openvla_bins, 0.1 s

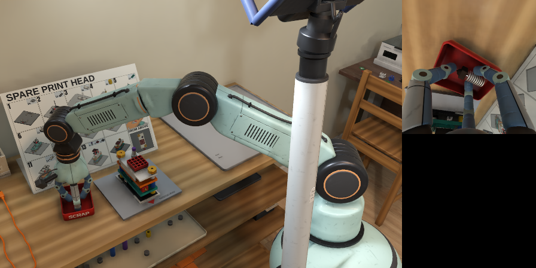R -357 182 1109, -5 82 58, -36 -55 75, 34, tips 0 -35 147, 16 9 149, -18 9 149. Base. Camera 826, 6 -82 -57

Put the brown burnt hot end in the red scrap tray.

128 128 128 128 128 128 54 128 128 128 130 129 129 126 129 128 128 128 128
